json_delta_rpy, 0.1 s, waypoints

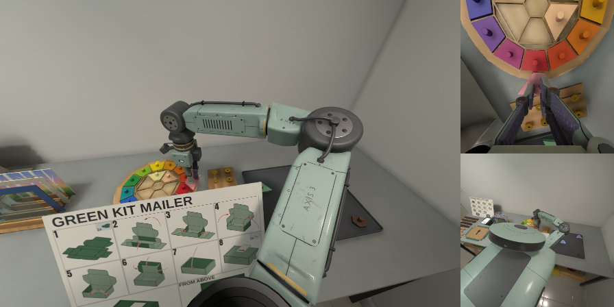R 625 202 890, 0 -1 -100, 100 -4 0, 10. Base. Camera 241 10 1342, 76 10 -64, 12 -99 0

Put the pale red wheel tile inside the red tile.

{"arm": {"position": {"x": -0.6, "y": 85.6, "z": -10.0}, "rotation": {"roll": 0.3, "pitch": -0.2, "yaw": -0.7}, "grip": 0.00}, "base": {"forward": 0.4, "left": -0.4, "turn_left": 0.0}}
